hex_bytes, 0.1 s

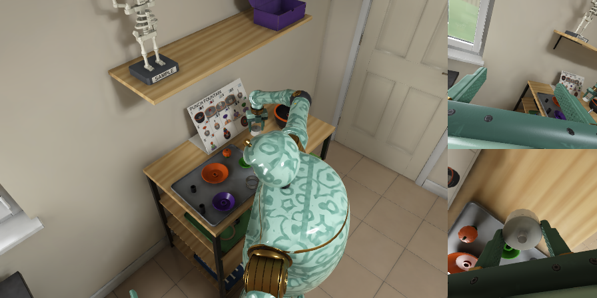R 129 1133 1319, -1 100 0, 99 1 14, 58. L -308 791 267, -49 7 87, 86 -17 49, 110. Base. Camera 1289, -3 70 72, 100 4 0

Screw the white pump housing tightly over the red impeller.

80080080080080080090580080080080080080000079E765800
